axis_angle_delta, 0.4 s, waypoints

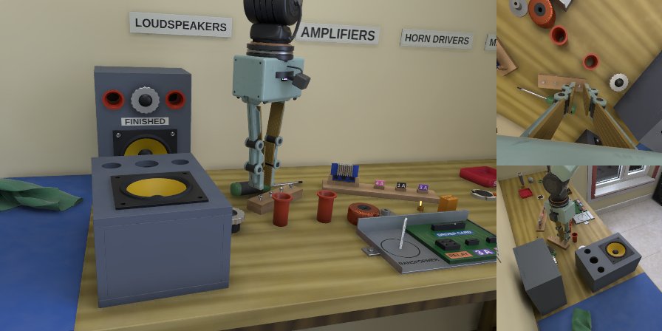R 630 -602 77, 0 0 -100, -50 87 0, 20. Camera -162 -335 369, 91 -27 -31, -27 -96 5

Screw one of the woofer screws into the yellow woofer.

position: 0.0 0.0 -2.7; gripper: 2.0
